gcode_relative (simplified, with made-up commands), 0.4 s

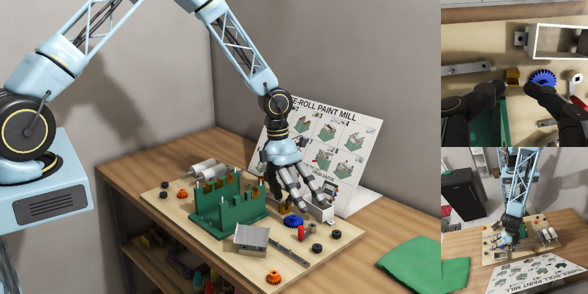R 703 -55 71, 1 -14 -99, 8 -99 14, 26, tips 0 -26 176, 30 125 157, 0 23 178, -30 122 159. Base. Camera 84 -971 720, 39 83 -41, 89 -45 -6

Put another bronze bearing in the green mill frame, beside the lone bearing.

G91 G1 X0.5 Y-1.5 Z-14.4 A0.0 B0.0 C0.0 S26.4
